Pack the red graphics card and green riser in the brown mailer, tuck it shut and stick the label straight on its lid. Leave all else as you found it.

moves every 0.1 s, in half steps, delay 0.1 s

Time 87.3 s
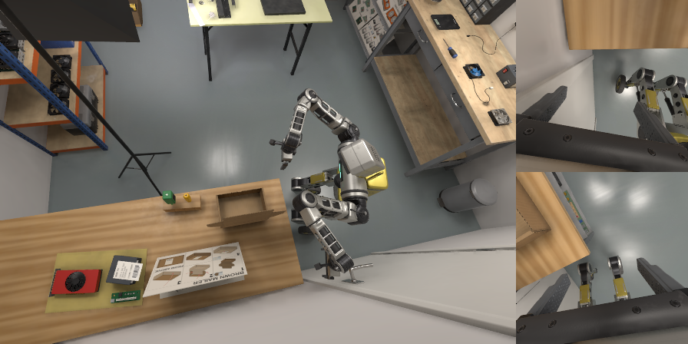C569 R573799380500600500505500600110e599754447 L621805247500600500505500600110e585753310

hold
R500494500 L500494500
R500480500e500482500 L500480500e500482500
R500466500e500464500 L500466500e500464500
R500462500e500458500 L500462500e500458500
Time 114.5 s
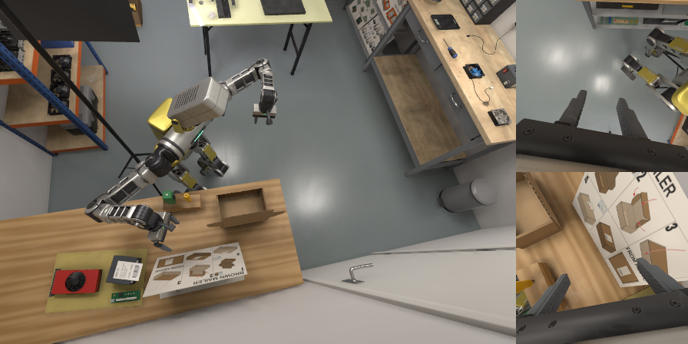C569 R443780272535590472486476404110e368773300 L541776421500600500400500501050e540751486

R398530424500524517500e466494542
R395530431502522521500e471480536
R393532437503518522500e473472535
R389532440506516523500
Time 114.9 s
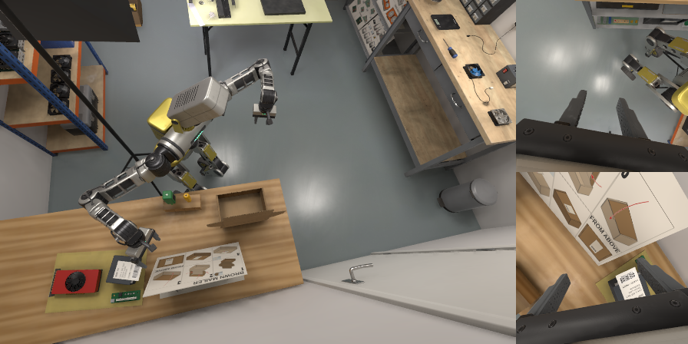C569 R420788256517593468473473407110e361773309 L541777421500600500400500501050e540751486

R388532445508514523500
R387536451510510525500
R386540456512506525500
R385542462515504526500e503488493
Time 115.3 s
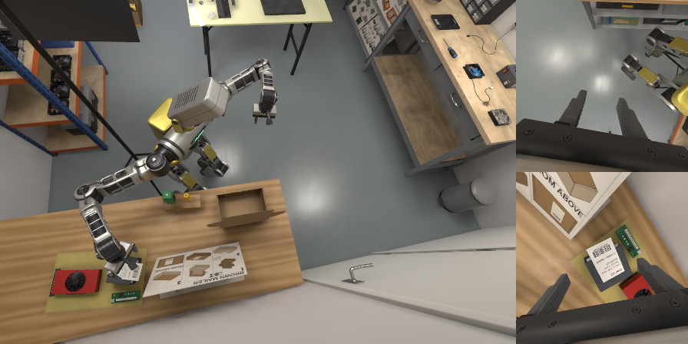C569 R395795244498597474470474408110e358768314 L541777421500600500400500501050e540751486

R386546466518502527500
R388550470521498527500
R389552471522494526500
R390556473522490526500
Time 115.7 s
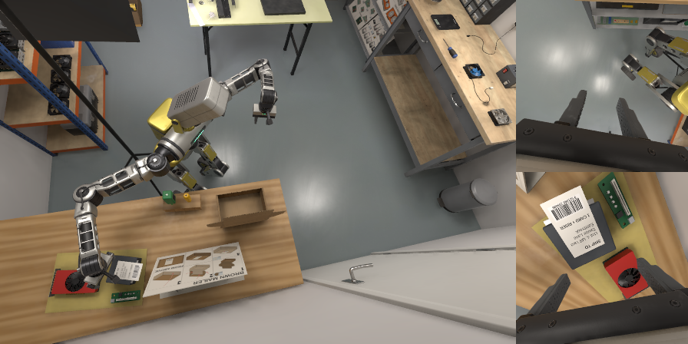C569 R370805238479597488474483405110e359765312 L541777421500600500400500501050e540751486

R392558472521484524500
R392556472520482525500
R392548469516478528500
R399540469512476528500
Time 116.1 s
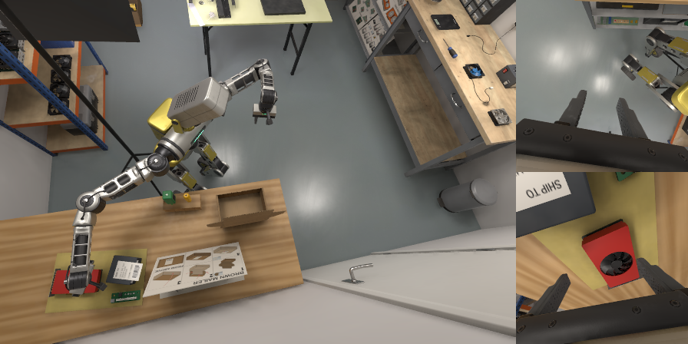C569 R345818232462592501487495401110e364763305 L541777421500600500400500501050e540751486

R419530473507480524500
R442518479505486518500
R471508486502492511500
hold
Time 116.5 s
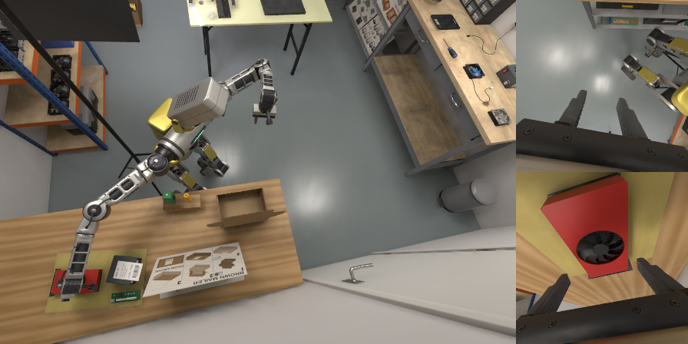C569 R328823227448585500500500400110e370765298 L541777421500600500400500501050e540751486

hold
hold
hold
hold
R500520500500498500500
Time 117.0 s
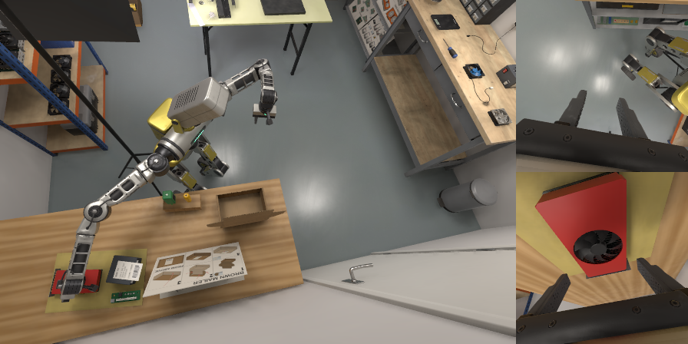C569 R328823227447585500501500400110e371765297 L541777421500600500400500501050e540751486

R501540502
R501548502
R500546500
R500542500
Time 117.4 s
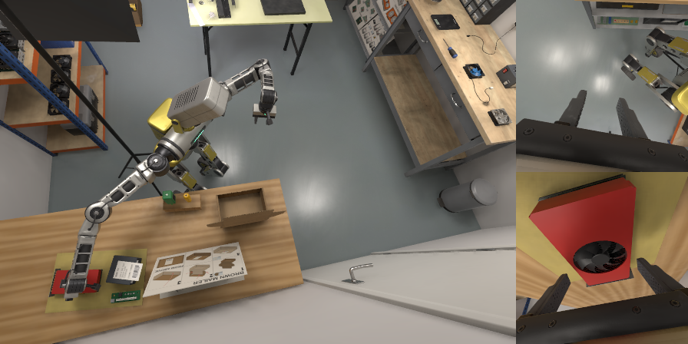C569 R328830227447585499502500400110e372767296 L541777421500600500400500501050e540751486

R500536500
R502520499
hold
hold
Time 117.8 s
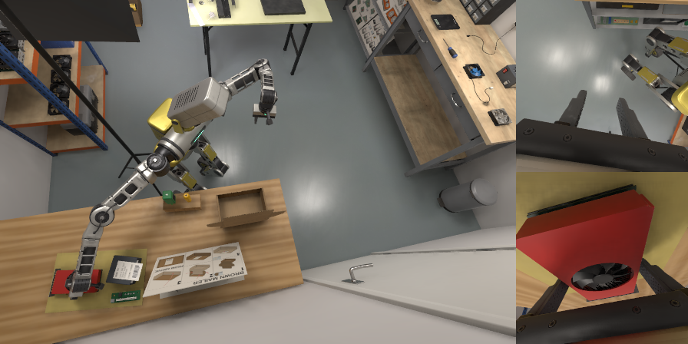C569 R328838227447585499501500400110e374769294 L541777421500600500400500501050e540751486

R500500500500500500460
R500500500500500500460
R500500500500500500460
R501500502500500500490
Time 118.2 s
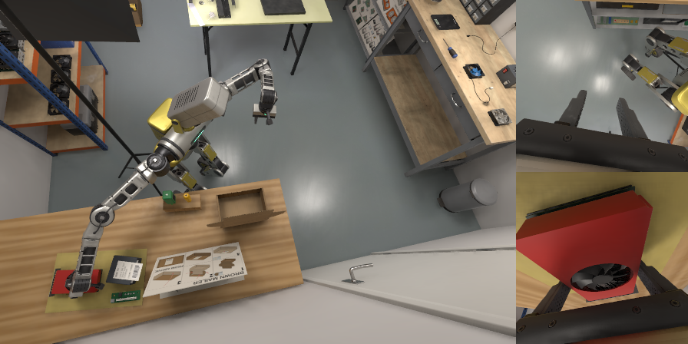C569 R328838227447585499502500400100e374769294 L541777421500600500400500501050e540751486

R501500502500500500490
R500500500500500500490
hold
hold
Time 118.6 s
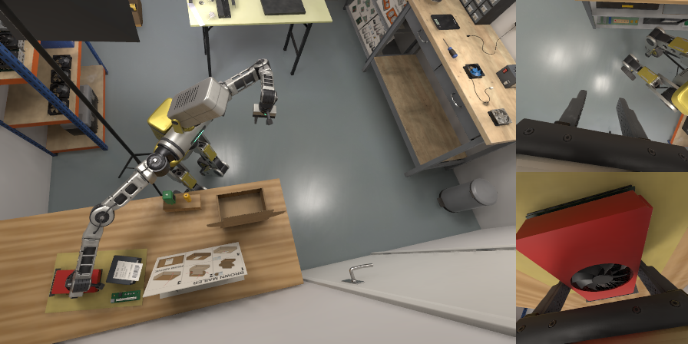C569 R328838227447585499502500400100e374769294 L541777421500600500400500501050e540751486

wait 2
R501474502499500498500
R504444499498498497500
R514416500496496491500
R533402499492494484500e462476540
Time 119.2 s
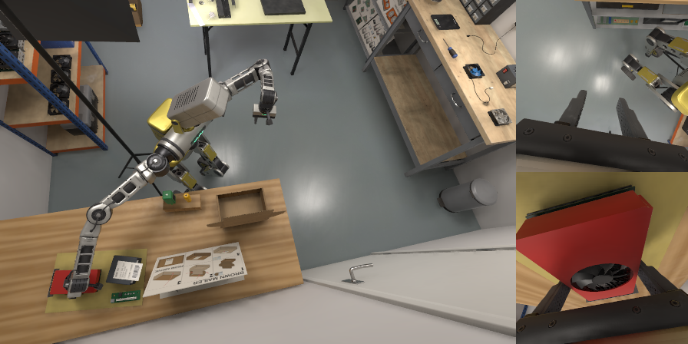C569 R329832227448586498502499400100e371767297 L541777420500600500400500501050e540751486

R553400500488492479500e461480546
R574406506486492476500
R594422511485490474500
R609440518487490473500
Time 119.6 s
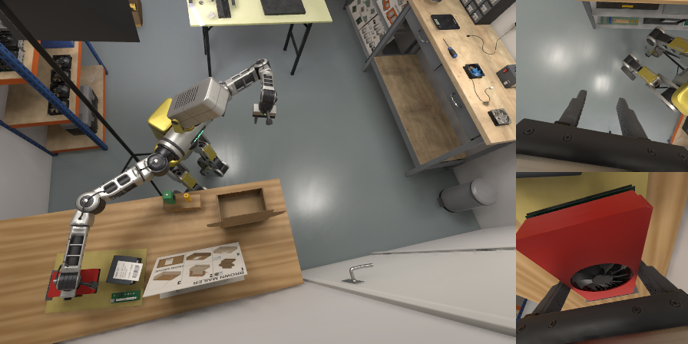C569 R340811227462592488507490401100e363762306 L541776420500600500400500501050e540751486

R616454525487490473500
R621466529488490475500
R623474533488490475500
R624480537489490473500
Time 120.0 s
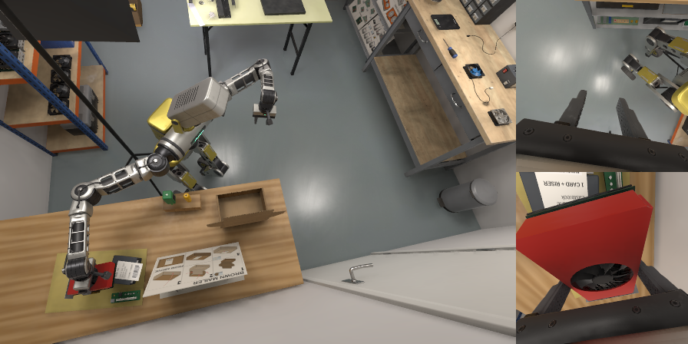C569 R364801232481595476512478403100e358762314 L541777421500600500400500501050e540751486

R623484543490490475500e490526517
R621484546490490478500
R621484551490490478500
R619484555490490478500
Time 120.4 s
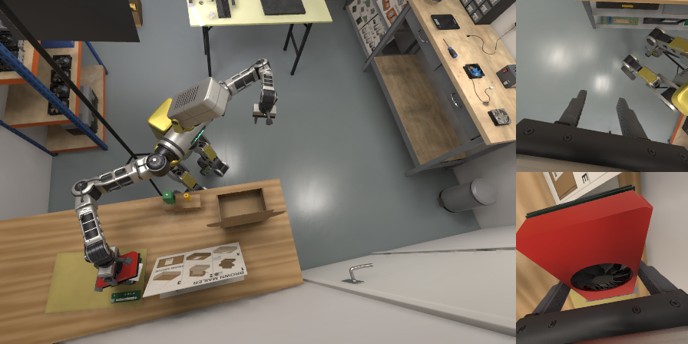C569 R390797241500594467514468406100e355766318 L541777420500600500400500501050e540751486

R617484559491490480500e500518500
R614482561492490481500e508514487
R611480565494490484500e512510478
R607478570494492487500e518502469
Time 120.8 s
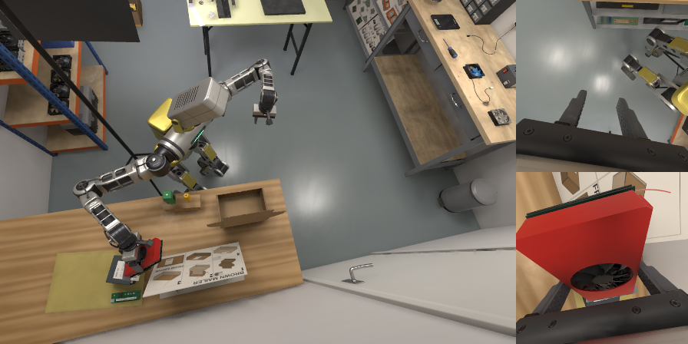C569 R415793253515591461515459410100e355769318 L541777421500600500400500501050e540751486

R604474572495494489500e523496458
R599468575496494491500e532494444
R594464579498494494500
R591460581499494496500
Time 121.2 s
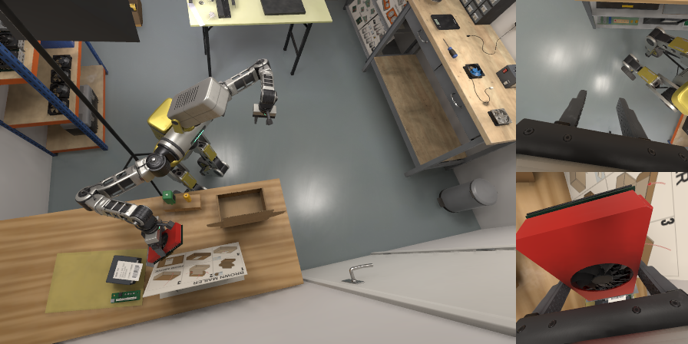C569 R437788269523588458516454413100e360769309 L541777421500600500400500501050e540752486

R586458584499496498500
R578460583501498502500
R557472560502498503500
R533484535
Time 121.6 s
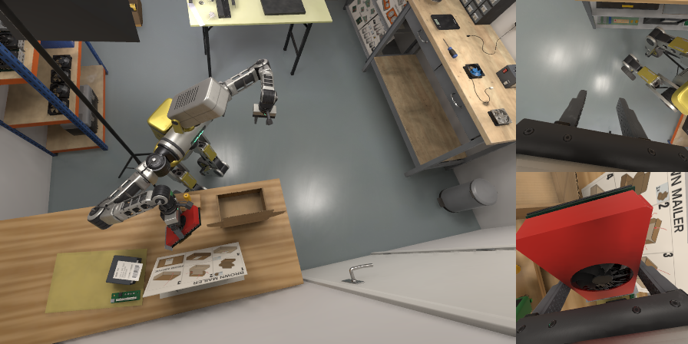C569 R455779286524587457518453414100e381764289 L541777421500600500400500501050e540752486

R521488524501500502500
R521488524501500502500e544484483
R524488525501500502500e534468489
R521488524501500502500e530466492
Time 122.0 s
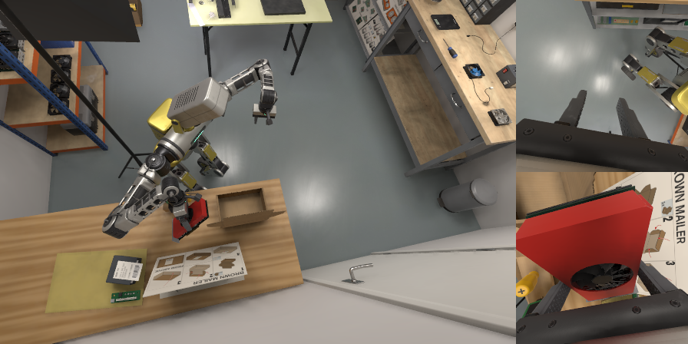C569 R461777293523588458519454413100e394762282 L541777420500600500400500501050e540751486

R519488521e533474492
R525488526501500504500e545464491
R550486553502500511500e584430492
R576484574505502514500e617400505
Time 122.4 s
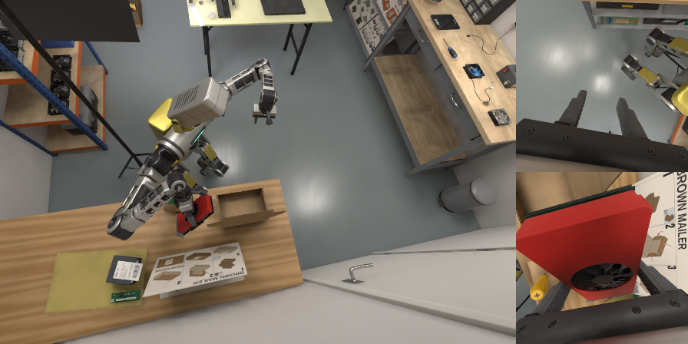C569 R466775298520589459520456413100e402754280 L541777420500600500400500501050e540751486

R588492580505504518500e622388527
R591506574507504522500e616392547
R591524564510504525500e615416555
R592542551512506525500e620458552
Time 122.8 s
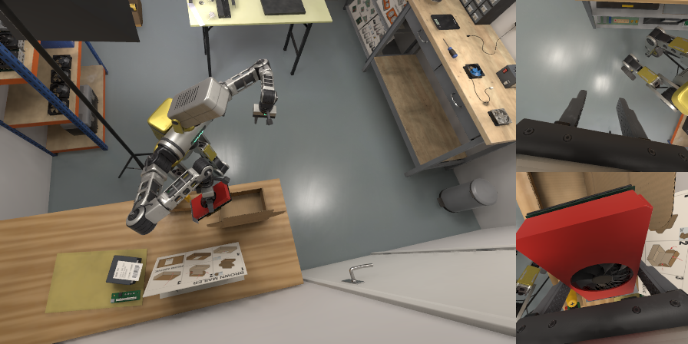C569 R484774314506593463524462410100e428732286 L541777421500600500400500501050e540751486

R591560535513508530500e622502541
R585572522514508532500e618530536
R576584509515508533500e608550531
R567590496515508533500e597564529
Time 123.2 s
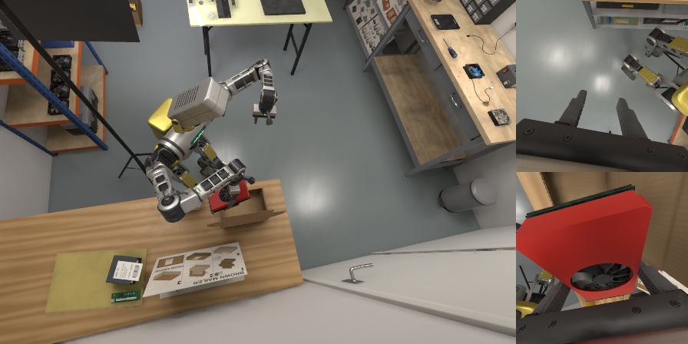C569 R503786323482594472525477406100e455729296 L541777421500600500400500501050e540751486

R558592485515508533500e584574528
R550588481515508533500e576578533
R537570483513506527500e560570532
R524548489510504518500e541552525
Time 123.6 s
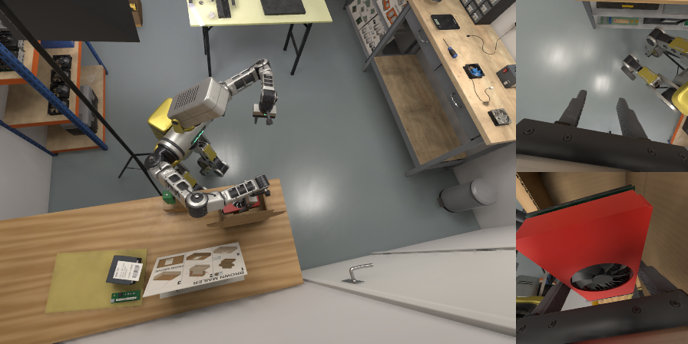C569 R517806320456589484522493403100e475744303 L541777421500600500400500501050e540751486

R510524493506502508500e521528513
Re507510503
hold
hold
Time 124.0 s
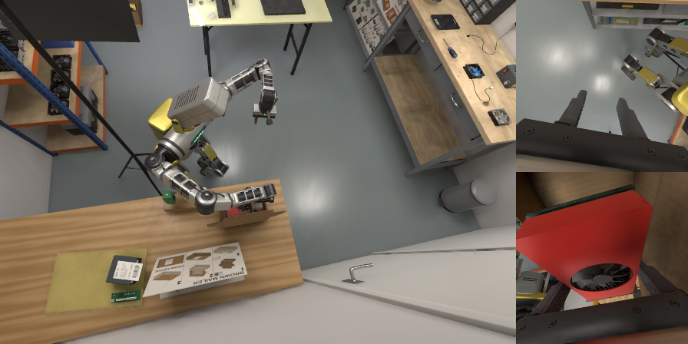C569 R520813319449585489520500402100e480751306 L541777421500600500400500501050e540751486

R500518500501500502500
R502542499
R501564497
R501572497e511536505
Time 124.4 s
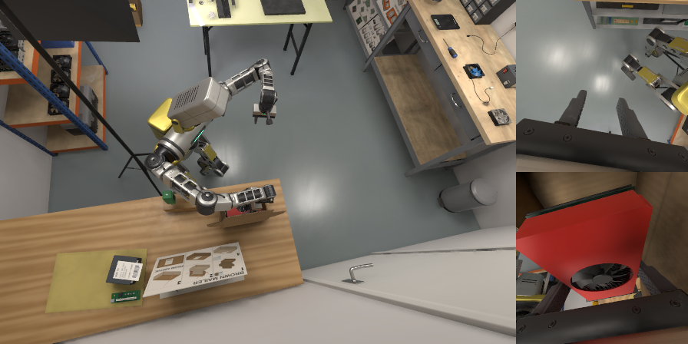C569 R520818318448585490520500402100e480754306 L541777421500600500400500501050e540751486

R501566497e513532508
R502552499
R500538500
R500528500
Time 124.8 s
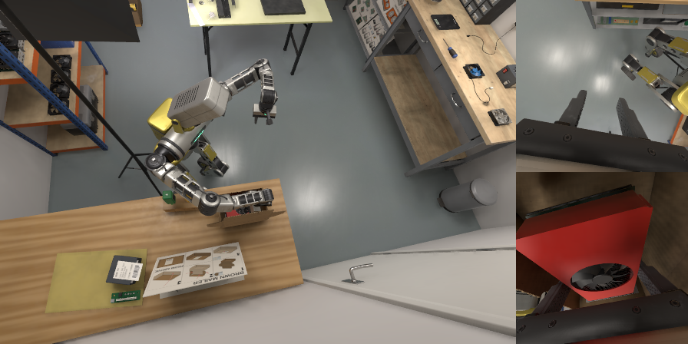C569 R520832318448585490520500402100e482762307 L541777421500600500400500501050e540751486

R500522500
R500520500
R500510500
R501500502500502500500
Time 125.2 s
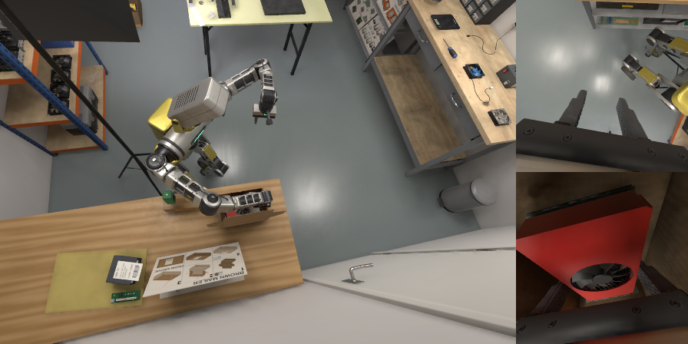C569 R520839318448585489520500402100e483766308 L541777421500600500400500501050e540751486

R501498502
hold
R498500501500500500510
R498500501500500500508
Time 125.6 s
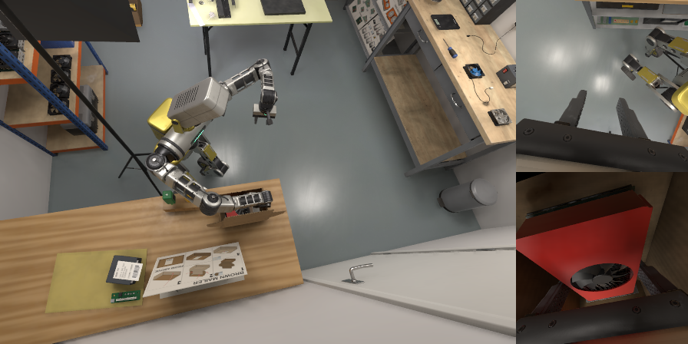C569 R520839318448585490519500402100e483766308 L541777421500600500400500501050e540751486

hold
hold
R500496500
R500474500
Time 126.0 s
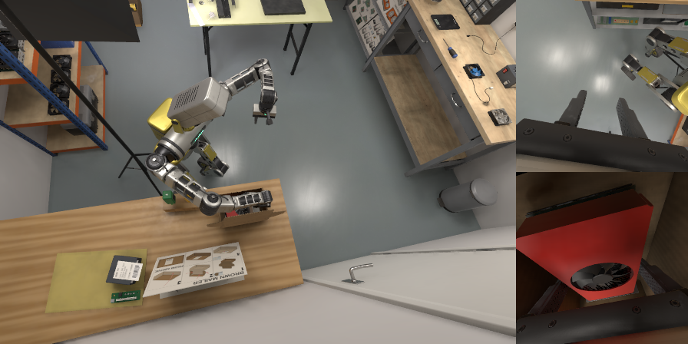C569 R520839318448585490520500402108e483766308 L541777421500600500400500501050e540751486

R501446502
R499420503e491450494
R495404503499500498500e484436491
R479398502494498492500
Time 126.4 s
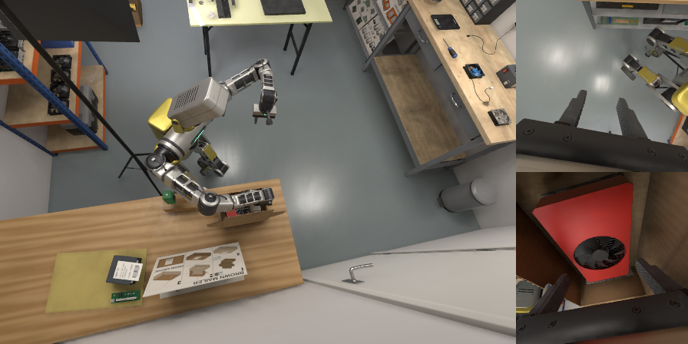C569 R520825318448585489520500402108e482760307 L541777421500600500400500501050e540751486

R461400502491496487494
R442408503488494482500
R429414502485494478497e416424458
R418422497487494477500e405432460
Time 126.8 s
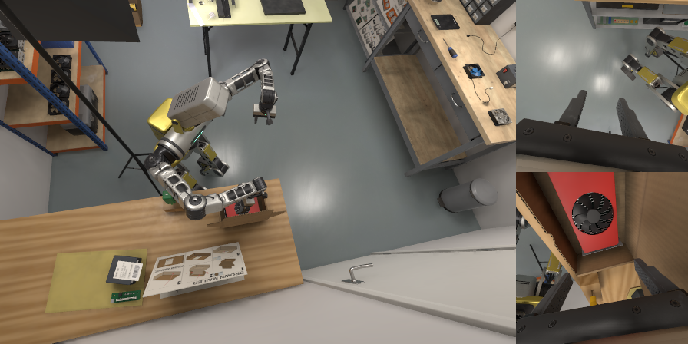C569 R510804319460589481523489403098e471744300 L541777421500600500400500501050e540751486

R412430492487494477496e398446463
R408438482487494477500e389454468
R408444471488496479496e377458475
R410454452489496481500e367482471
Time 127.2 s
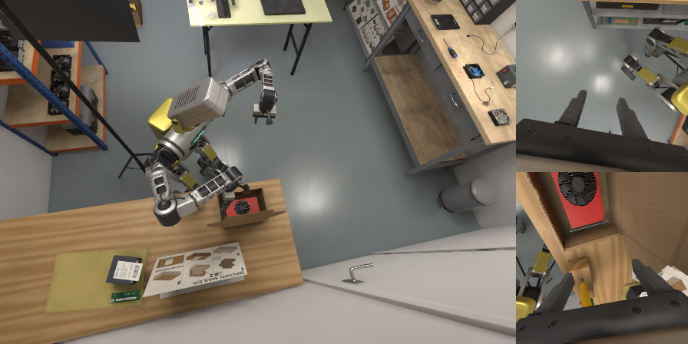C569 R491789316478593470524475406090e448730292 L541777421500600500400500501050e540752486

R415464434489494481497e364518466
R427474417492496481500e367548467
R440484403493496483496
R453490392493496486500
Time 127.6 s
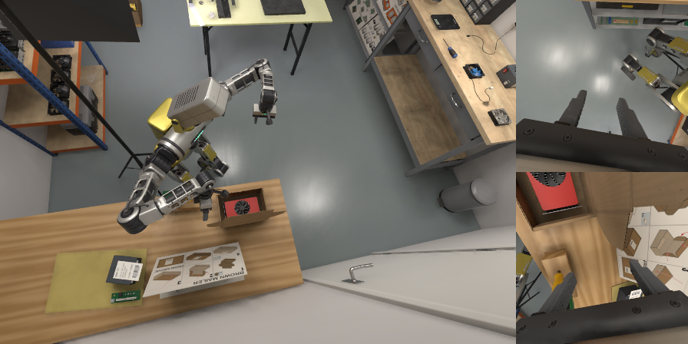C569 R473781301494593463523465409083e418733285 L541777421500600500400500501050e540751486

R463494385494498487496
R471496382497498488500
R474496383498498489497
R473494381499498491500
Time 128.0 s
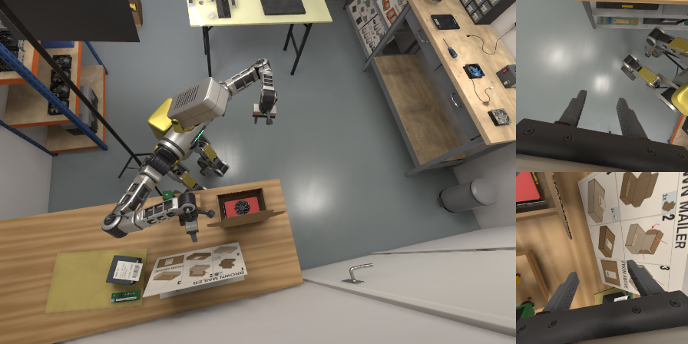C569 R466780276505592461521461411076e398751282 L541777421500600500400500501050e540751486

R469490383500500493496
R462488386502500496500
R452486390503500498496
R441486395504502499500
